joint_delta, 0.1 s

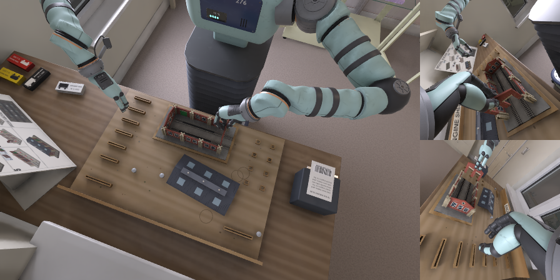R joints 57 84 -43 119 115 -62 2, 469 -226 158, 0 0 -100, 50 87 0, 21, tips 12 23 104, 18 56 106, 4 56 105. L joints 69 68 -55 126 105 -64 5, 423 100 143, 8 -1 -100, -14 99 -2, 0, tips 13 -31 105, 18 -41 105, 3 -44 105. Torso joints 185. Base. Camera 747 132 758, -39 -9 -92, -33 94 4

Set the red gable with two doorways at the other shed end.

R500500500500500500500501t500499500i500500500m500500500 L495499499498495502497500t503487495i499506498m500503499 B500500500
